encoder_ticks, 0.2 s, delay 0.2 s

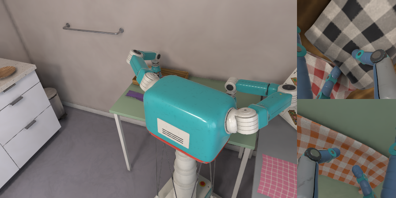R joints 84 38 -82 115 83 -81 5, 364 -81 81, 3 0 -100, 2 100 0, 32, tips 0 -23 123, 94 0 110, 0 22 123, -96 0 108. L joints 67 79 -91 66 105 -65 -78, 469 600 31, 0 4 -100, -25 97 4, 28, tips 0 21 123, 92 0 112, 0 -21 123, -92 0 112. Torso joints 423. Base. Camera -739 -462 1095, 56 55 -62, 64 -76 -9
2999,2480,1116,3355,2987,1128,2106,32,0,-23,123,94,0,110,0,22,123,-96,0,108,2814,2946,1017,2794,3240,1310,1166,28,0,21,123,92,0,112,0,-21,123,-92,0,112,423,0,0,2048

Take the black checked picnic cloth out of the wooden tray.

2999,2480,1116,3355,2987,1128,2106,32,0,-23,123,96,0,108,0,23,123,-96,0,108,2809,2942,1020,2778,3244,1309,1146,28,0,22,123,96,0,108,0,-21,123,-96,0,109,423,0,0,2048
